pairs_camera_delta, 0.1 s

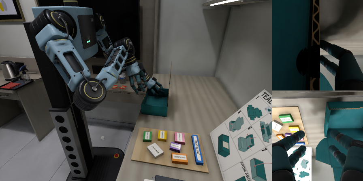R 26 -18 761, 38 85 35, 23 -46 86, 50, tips 18 -33 131, 19 33 131, -19 33 131, -19 -33 131. L 183 16 1052, 75 65 13, 24 -45 86, 14, tips 19 7 130, 19 -22 129, -19 -15 130, -19 8 129. Base. Camera 1389, -2 -89 -46

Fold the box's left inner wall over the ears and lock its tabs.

R: position x=+0 y=+0 z=+1 grip=+1 thumb thumb_x=+0 thumb_y=+1 thumb_z=+0 index index_x=+0 index_y=+1 index_z=+1 middle middle_x=+0 middle_y=+1 middle_z=+0 ring ring_x=+0 ring_y=+0 ring_z=+1 | L: position x=+3 y=+2 z=+1 rotation rx=-0.6 ry=+0.6 rz=-2.0 grip=+4 thumb thumb_x=+0 thumb_y=+3 thumb_z=+0 index index_x=+0 index_y=-3 index_z=+0 middle middle_x=+0 middle_y=-3 middle_z=+0 ring ring_x=+0 ring_y=+3 ring_z=+0 | base forward=+0 left=+0 turn_left=+0.0
